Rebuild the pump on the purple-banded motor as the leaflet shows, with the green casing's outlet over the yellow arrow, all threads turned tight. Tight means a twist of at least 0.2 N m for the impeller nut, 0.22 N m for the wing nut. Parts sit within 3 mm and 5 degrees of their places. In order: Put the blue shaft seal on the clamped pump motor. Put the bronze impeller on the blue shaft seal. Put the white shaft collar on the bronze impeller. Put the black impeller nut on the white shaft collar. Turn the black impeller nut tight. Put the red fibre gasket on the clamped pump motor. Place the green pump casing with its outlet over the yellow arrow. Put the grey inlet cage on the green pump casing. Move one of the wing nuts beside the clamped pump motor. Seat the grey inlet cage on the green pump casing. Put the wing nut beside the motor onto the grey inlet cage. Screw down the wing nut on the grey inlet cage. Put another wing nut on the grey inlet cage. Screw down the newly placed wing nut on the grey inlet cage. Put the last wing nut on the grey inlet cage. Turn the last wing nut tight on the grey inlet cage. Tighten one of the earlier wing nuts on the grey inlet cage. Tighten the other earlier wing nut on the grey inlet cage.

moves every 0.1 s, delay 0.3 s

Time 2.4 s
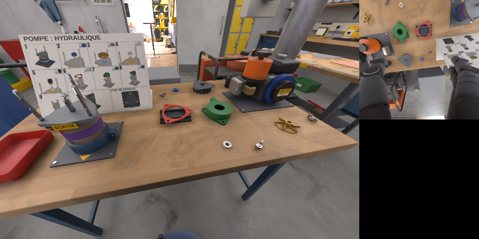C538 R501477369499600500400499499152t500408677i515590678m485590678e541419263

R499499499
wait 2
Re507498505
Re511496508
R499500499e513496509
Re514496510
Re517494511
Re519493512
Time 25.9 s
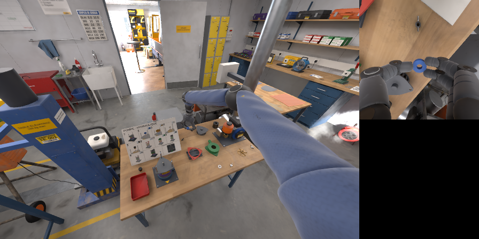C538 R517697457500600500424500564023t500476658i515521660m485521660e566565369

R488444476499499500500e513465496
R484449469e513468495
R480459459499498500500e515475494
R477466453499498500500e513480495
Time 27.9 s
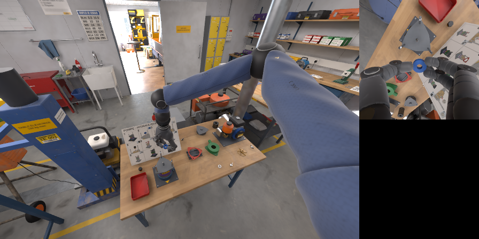C538 R474656366498600501416498554023t500476658i515521660m485521660e573529367

R499522499e497515502
R499517499
R499509499
hold
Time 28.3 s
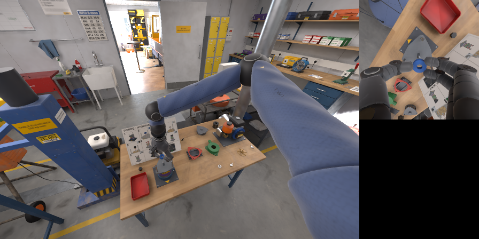C538 R470668357499600500415499553023t500476658i515521660m485521660e568538369

hold
hold
hold
hold
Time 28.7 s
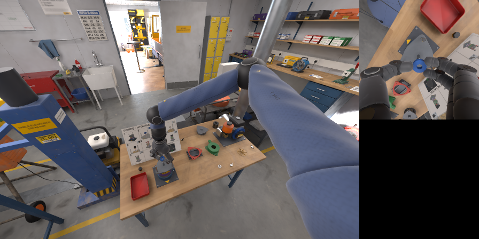C538 R470672357498600500415498553023t500476658i515521660m485521660e567540369

hold
hold
hold
R498499499
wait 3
R500506499
R500513499
R500515499
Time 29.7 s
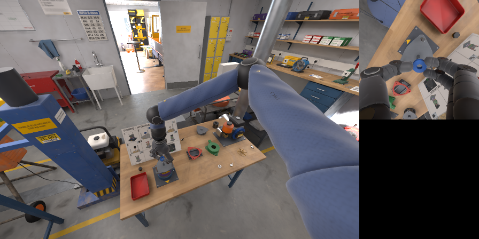C538 R469672357498600500415498553023t500476658i515521660m485521660e567540369

R500514500
R500511499
R499508499
R498506499
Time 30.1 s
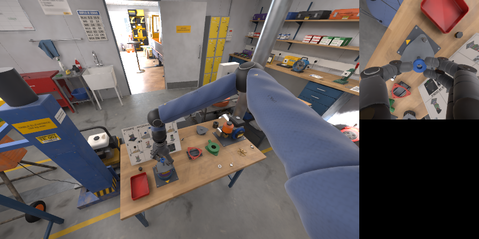C538 R470678357498600500415499553023t500476658i515521660m485521660e566544369

R498505499
hold
R499501499
R499501499
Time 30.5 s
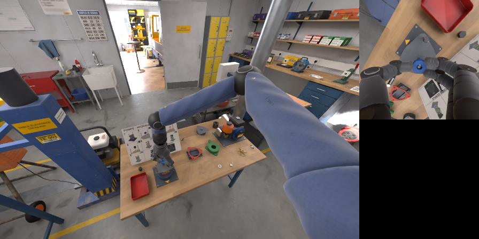C538 R470681357498600500415499553022t500476658i515520659m485521659e566547370

hold
Rt500502500i500499500m500498500
R499500499t500501500m500499500
R499499499t500499500i500501500m500501500
Rt500498500i500502500m500502500
R499498499t500496500i500504500m500504500
Rt500495501i500505500m500505500e500497500
R499496499t500496500i500506500m500505500
R499493499t500498500m500504500
R500490498500500499500
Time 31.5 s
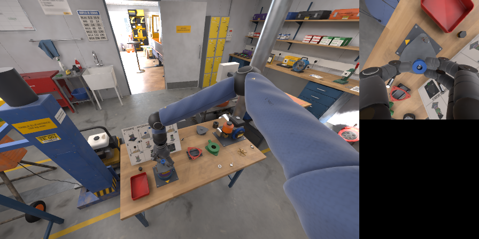C538 R470682357498600500415499553027t500473658i515522659m485523659e566548370

R500488499
R500489499500500499500m500501501
hold
hold
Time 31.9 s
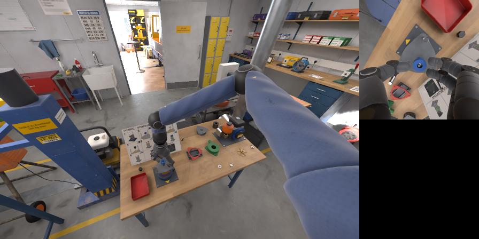C538 R470680357499600500415499553036t500470658i515528660m485528659e566546370

R499499499
Ri500500501
Rt500505501i500496501m500495500
Rt500512500i500489500m500488499
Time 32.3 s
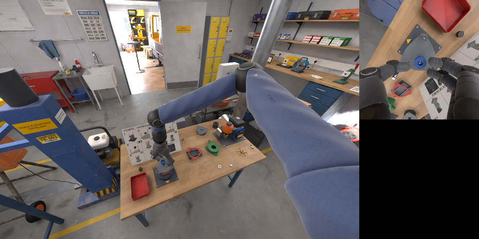C538 R470677357499600500415499553037t500469658i515528660m485529660e566544369

R500499498t500503499i500498499m500497499
Rt500499500i500498500m500498500
Rt500501500i500495500m500496500
Rt500502500i500495500m500495500
Rt500504500i500495500
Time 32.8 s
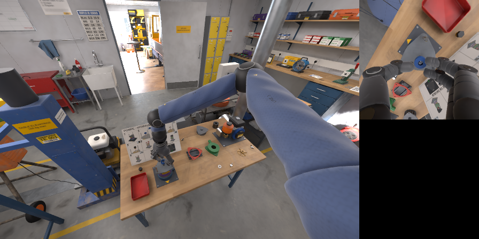C538 R471677357500600500415500553024t500476658i515523660m485522660e566544369

Rt500504500i500498500m500498500
R499500499t500504500
R499504499t500503498i500497499m500496499
R499508499t500501500i500499500m500499500
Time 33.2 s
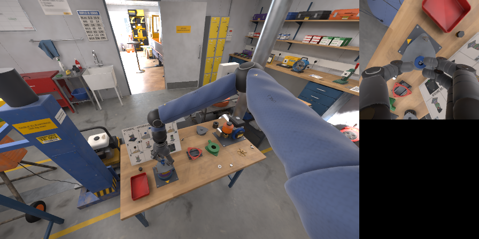C538 R471677357500600500415499553017t500478658i515518660m485518660e566544369

R499510499t500502499i500498499m500498499
R499511499t500500501i500501501m500502501
R499515499i500502502
R499515499t500498502i500503502e495509500
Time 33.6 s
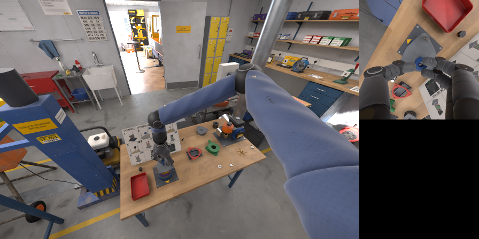C538 R471679357500600500415500553012t500482657i515516660m485515659e566546370

R499515499t500498503i500504503m500504503
R499516499
R499514499t500498503i500504503m500504503
R500514499
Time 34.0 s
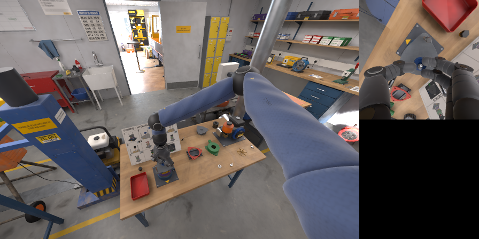C538 R470683358500600500415500553010t500483657i515515659m485515659e565547370

R500509499t500498503i500504502
Rt500497503m500504503
Ri500504503
hold
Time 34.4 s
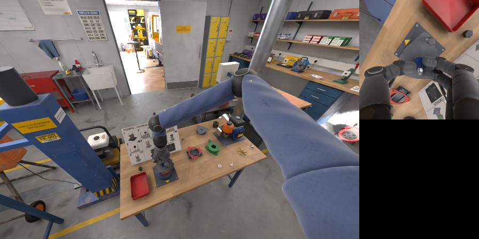C538 R470687358499600500415499553011t500482658i515516659m485516659e564550370

Rt500497504i500504504m500504504
R500508499t500496504
R500507499t500491504i500510504m500510504
R500499499t500482506i500519504m500519504
R500489499t500479505i500521503m500521503
R499479499t500487501i500517501m500514501
R499470498t500501498i500500499m500500499
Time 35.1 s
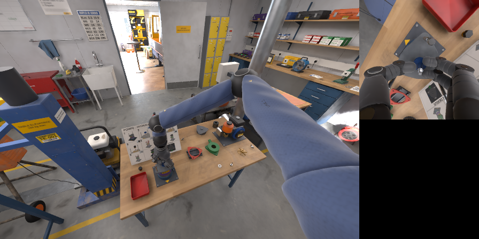C538 R470687358499600500415499553015t500480658i515518659m485518659e564550371

R499468497t500506497i500494498m500494498e503477498
R499469498i500493499e501476497
R499469499i500496499m500496499e503479497
R502471500
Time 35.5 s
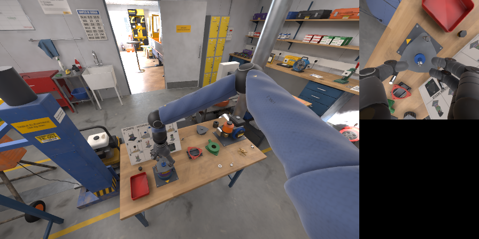C538 R471677357499600500415499553046t500466661i515535661m485534662e566545369

R519477506502500501500
R539489511506499502500
R553498514512499505500i500499500e565496488
R559505514517499507500e572503483
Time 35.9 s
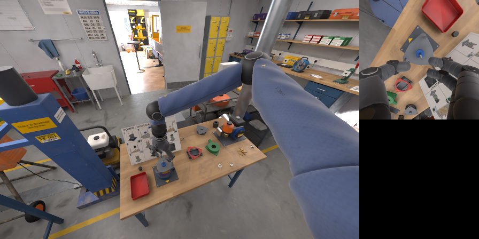C538 R472664358499600501415499553037t500470659i515529660m485529660e568535368

R560509514520499507500e573509479
R558511515521500505500e569516477
R556510516518500502500e564517475
R557511516514500499500e560518473
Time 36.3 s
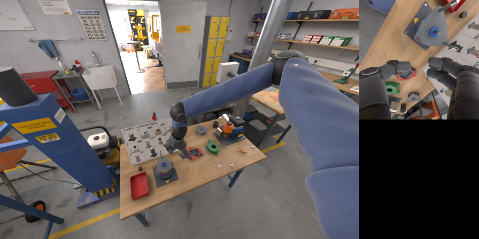C538 R495665365491597521415481550036t500470659i515529660m485529660e594533363

R557511517510501496500e556516471
R558511517507501495500e552514470
R557511516506501495500e549510468
R557511516506501494500e546512467
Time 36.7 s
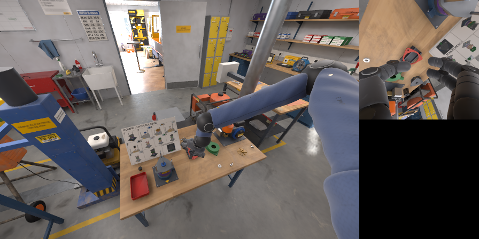C538 R520670373489590543416468544036t500470659i515528660m485529660e621539353

R557511517505501494500e543511467
R557510518503501494500e540508467
R557509518502501493500e535506468
R557510518501501493500e537517463
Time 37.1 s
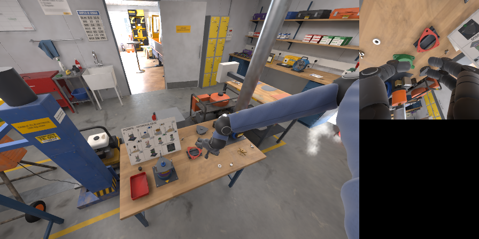C538 R543674381495586550414471542036t500470659i515528660m485529660e642543341

R556510517501501494500e542533454
R557510517500501495500e538530455
R559510518494501496500e525511468
R557510519487501498500e513497484
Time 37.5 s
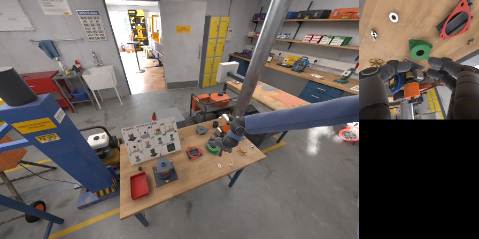C538 R572680390505585552412479543036t500470659i515528660m485529660e658547326

R554509521480500500500e503493497
R553510520475500503500e495494507
R554511520474500505500e489498515
R554513518476500506500e483503522
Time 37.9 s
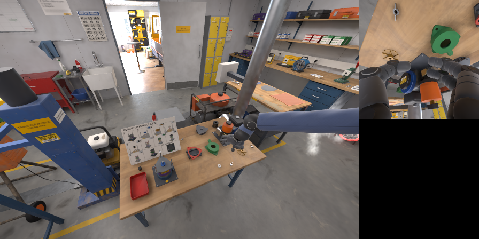C538 R597685399509591540412489545036t500470659i515528660m485529660e668553314

R548515516483500505500e485507521
R539515513491500503500e488510516
R525514507
R512512502499500499500
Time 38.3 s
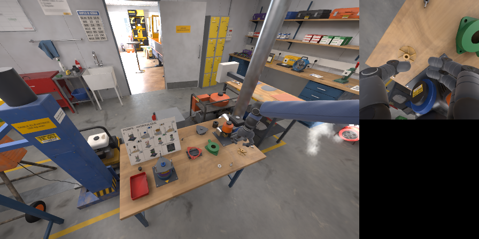C538 R621692407501600505412499547036t500470659i515528660m485529660e665551318

R503507499
R499501500
hold
hold
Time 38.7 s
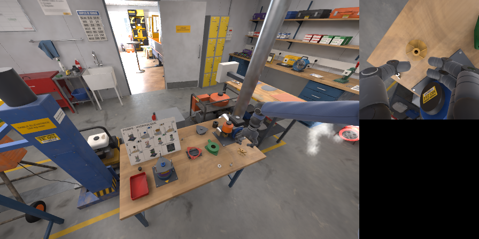C538 R630699410499600499412500547036t500470659i515528660m485529660e661555322

hold
R499507494
R499517490
R498525486
R498527486
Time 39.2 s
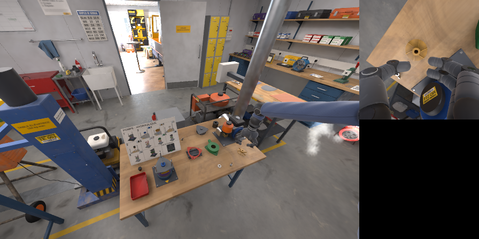C538 R630699410500600500412500547036t500470659i515528660m485529660e661556322

R499523489501501500500
R499518494e497511503
R498514497
R498511499
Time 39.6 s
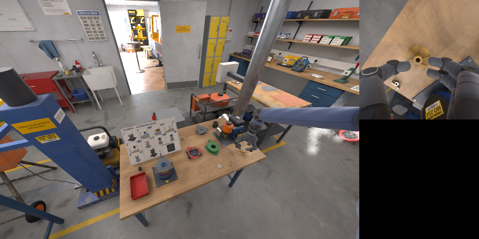C538 R630709405500600499412500547036t500470659i515528660m485529660e662561321

R499506499
hold
hold
Rt500504500i500496500m500496500
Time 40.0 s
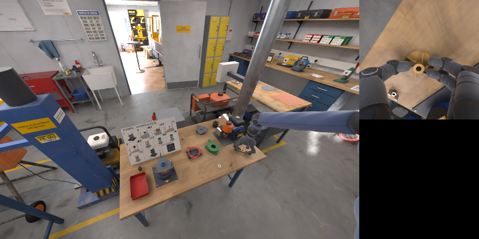C538 R630716404500600500412500547036t500470659i515528660m485529660e661564322

Rt500505500i500495500m500495500
Ri500495500m500495500
Rt500503500i500495500m500495500
Rt500503500i500495500m500495500
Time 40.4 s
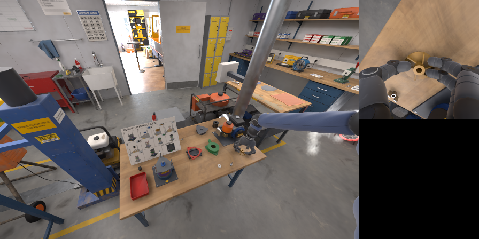C538 R630717404500600500412500547032t500472659i515526660m485526660e661565322

Rt500503500i500495500m500495500
Rt500504500i500495500m500495500
Rt500499499i500495500m500499499
Ri500495500
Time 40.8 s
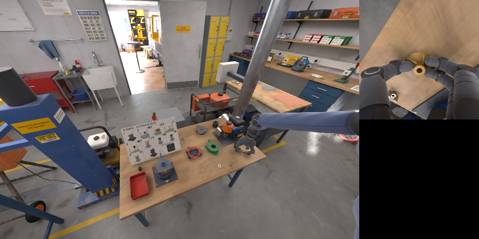C538 R630717404500600500412500547023t500475659i515520660m485522660e661565322

Rt500502499i500500499m500498499
Rt500505499i500499499m500496499
Rt500507497i500497498m500495498
Rt500507497m500494498
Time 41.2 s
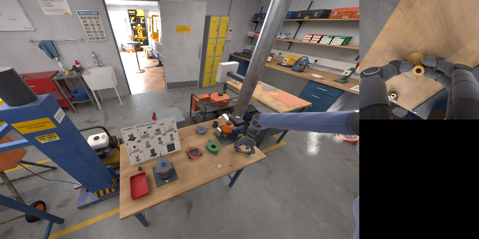C538 R630717404500600500412500547021t500475659i515515660m485521660e661565322

R499496499t500507497i500495498
R499493499m500494498
R499490499t500507497m500493498
R499488499t500508496
R499486499
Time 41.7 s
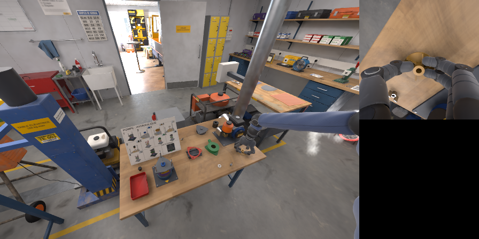C538 R630717404500600500412500547019t500476659i515516660m485520660e661565322

R499485499
R499487499
R499490499
hold
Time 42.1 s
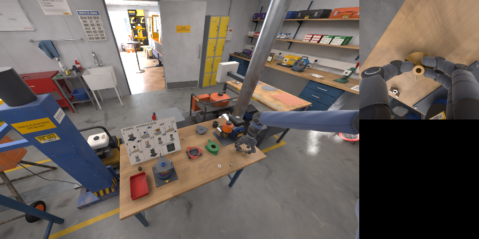C538 R630713404500600500412500547019t500476660i515515659m485520661e662563321

hold
hold
R497488498
R493477497e501490501
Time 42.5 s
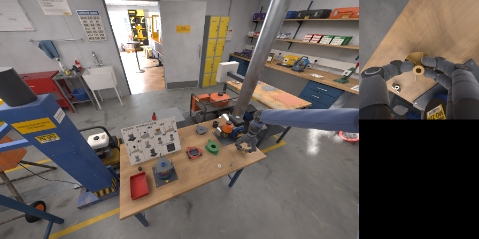C538 R630709404500600500412500547019t500476660i515515659m485520661e663561320

R480468494e501485500
R466465490
R455467487
R448472485499501500500e494491508
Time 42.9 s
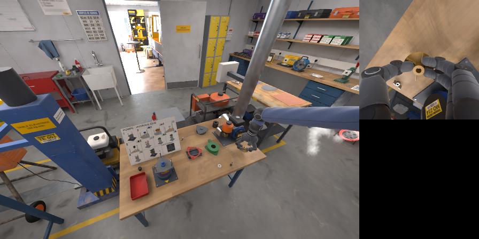C538 R628704403500600500412500548019t500476660i515515659m485520661e663558319

R445476484e490492512
R444478484e487492515
R443481484e485494517
R442483483499501500500e483498519
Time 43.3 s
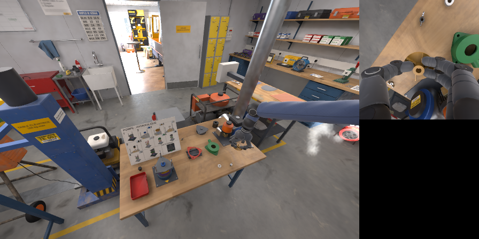C538 R608691398500600501412500548019t500476660i515515659m485520661e663553319

R442484483t500509496i500497500m500493497e483498519
R442485483e480498521
R442485483e478498522
R442485483500501501500e475495523
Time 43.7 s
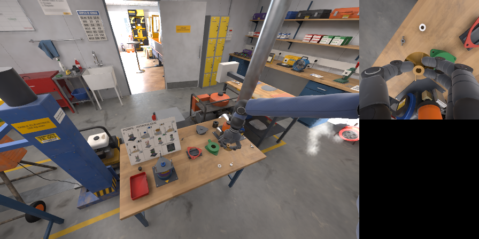C538 R584683390500600500413500549018t500476660i515515659m485520661e657549326

R443486482
R443484483
R442485483499501500500e466497526
R442485483e461495527
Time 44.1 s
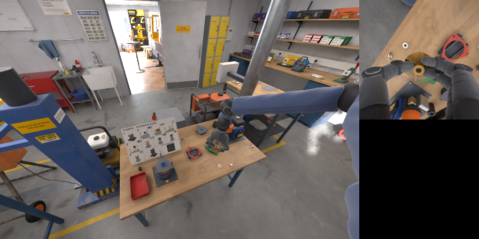C538 R560678383500600500413500550018t500477660i515515660m485520661e647548336

R442485483e462497525
R442485483e460498524
R442485483500501500500e459497523
R443485484e455496522
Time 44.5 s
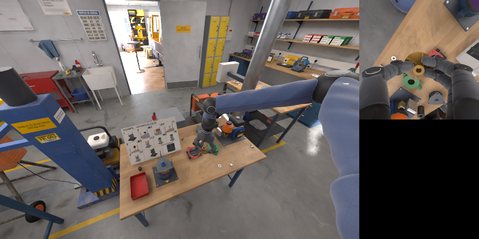C538 R535672376500600500414500551018t500477660i515515660m485520661e632545348

R443485483e451481520
R442485483e445475519
R442486482500501500500t500509494e448484516
R442487483e451495514
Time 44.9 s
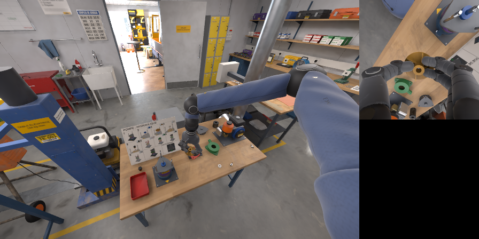C538 R511666368500600500414500552018t500477660i515515660m485520661e612543358

R443489482e451500512
R445490484e452501510
R455501486500501501500e459507507
R467512490e470513505
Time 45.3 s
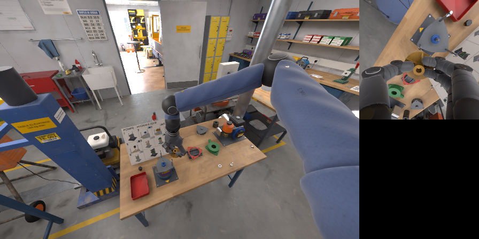C538 R486661361500600500415500553018t500477660i515515660m485520661e588536365

R484521495e483518503
R495524497
R500521499
R500516499
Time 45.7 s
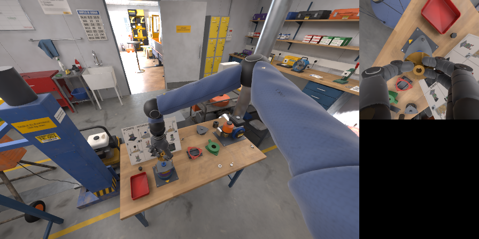C538 R469663356500600500415500553018t500477660i515515661m485520661e569537369

R499507499
hold
hold
R499499499
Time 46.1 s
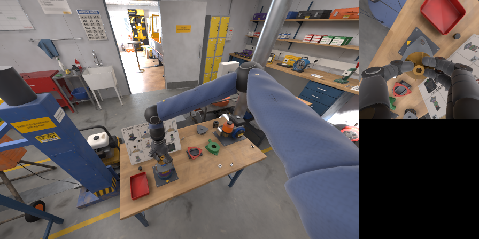C538 R469672356499600500416500553018t500477660i515515661m485520661e566544369

hold
hold
hold
hold
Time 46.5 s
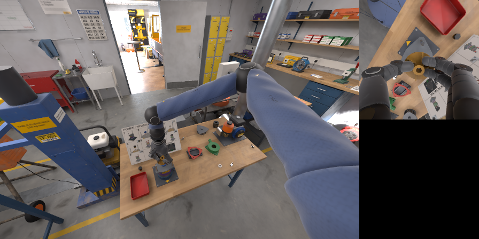C538 R469672356499600500415499553018t500477660i515515661m485520661e567545369

R500505498
R501511498500500499500
R501512499e498509501
R499509500e499505501
R499507499e499506500
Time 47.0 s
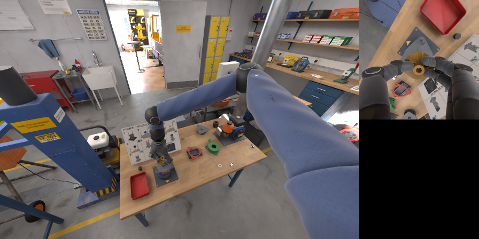C538 R469673356499600500415499553018t500477660i515515661m485520661e567545369

R499507497e500508500
R499502499e501504500
Re501501500
R499499499
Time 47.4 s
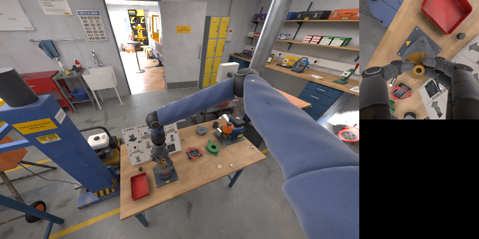C538 R469680356500600500415500553018t500477660i515515660m485520661e565550370

hold
R499499499
R499503499
R499507499
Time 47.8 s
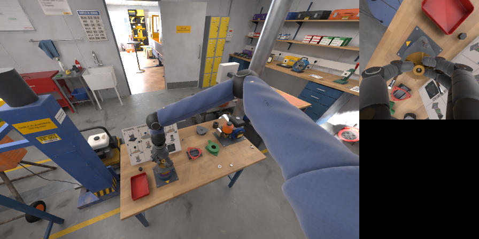C538 R469682356500600500415500553018t500477660i515515660m485520661e565552370

R499508499
R499507499
R499505499
R499503499
